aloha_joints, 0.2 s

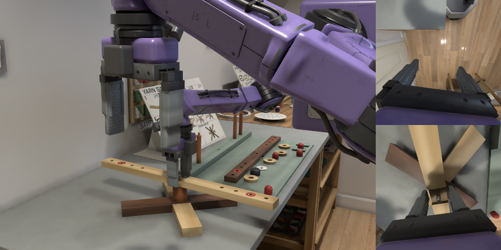R joints 51 11 107 87 -90 -116 -66, 446 33 87, 0 0 -100, -11 -99 0, 50. L joints 115 120 92 127 25 159 -164, 260 500 354, 0 0 -100, -98 21 0, 94. Torso joints 825. Base. Camera -24 935 490, 43 -87 -24, -90 -44 0
[2.015, 2.098, 1.605, 2.222, 0.431, 2.775, -2.862, 1.00, 0.897, 0.185, 1.865, 1.514, -1.566, -2.027, -1.154, 0.53, 0.825, 0.000, 0.000, 0.000]

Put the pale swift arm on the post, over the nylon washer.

[2.014, 2.098, 1.606, 2.222, 0.431, 2.775, -2.862, 1.00, 0.898, 0.184, 1.864, 1.512, -1.567, -2.025, -1.157, 0.58, 0.825, 0.000, 0.000, 0.000]
